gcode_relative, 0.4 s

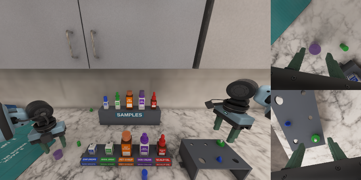R 507 -388 156, 0 0 -100, 100 -2 0, 58. L 512 383 64, 1 0 -100, 49 -87 1, 53. Base. Camera 198 0 474, 94 0 -34, 0 -100 0

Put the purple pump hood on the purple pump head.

T2 G91 G1 X-0.1 Y1.6 Z-40.9
